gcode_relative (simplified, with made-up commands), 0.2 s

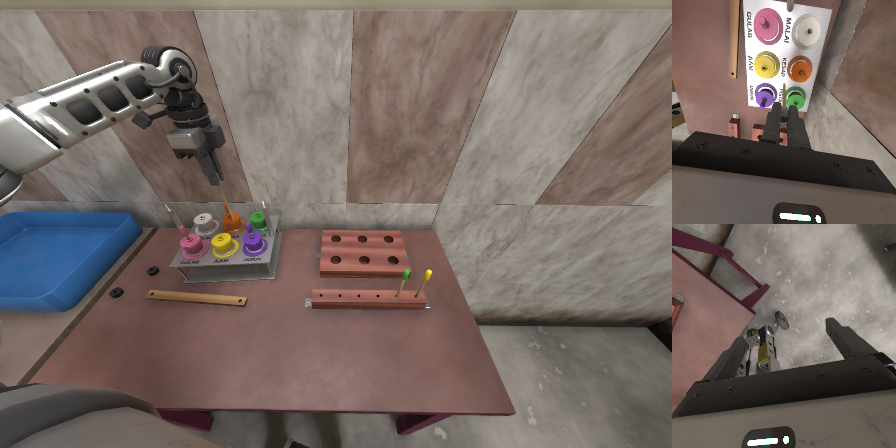R 271 -400 1053, 0 0 -100, -34 -94 0, 110. L 475 415 1069, 0 -1 -100, 97 23 0, 10. Base. Camera 120 23 1342, 70 21 -68, 28 -96 0

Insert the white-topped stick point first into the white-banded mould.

T2 G91 G1 X-0.8 Y46.7 Z-0.1 A0.0 B0.0 C0.0 S0.0
